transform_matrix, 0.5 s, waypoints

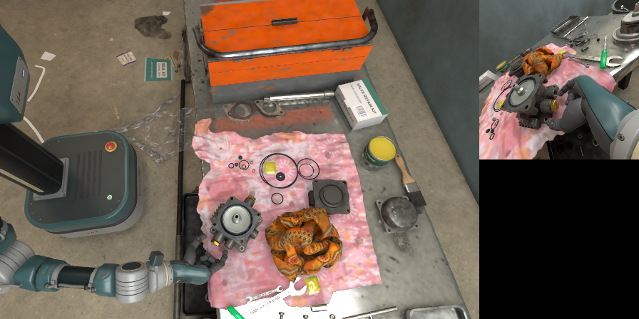R 513 -394 36, 54 67 -50, 71 -68 -15, 38, tips 15 10 125, 15 83 125, 6 44 74, -10 41 65, -22 39 59. Camera 553 -514 862, 8 40 -91, 99 -15 2
matrix: 0.444 0.713 0.542 0.513 0.276 -0.685 0.675 -0.394 0.853 -0.150 -0.501 0.036; gripper: 0.038; thumb: 0.015 0.010 0.125; index: 0.015 0.083 0.125; middle: 0.006 0.044 0.074; ring: -0.010 0.041 0.065; little: -0.022 0.039 0.059

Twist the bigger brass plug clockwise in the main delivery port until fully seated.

matrix: 0.443 0.714 0.542 0.478 0.277 -0.684 0.675 -0.435 0.853 -0.149 -0.501 0.106; thumb: 0.015 0.010 0.124; index: 0.016 0.083 0.125; ring: -0.010 0.040 0.066; little: -0.021 0.039 0.059
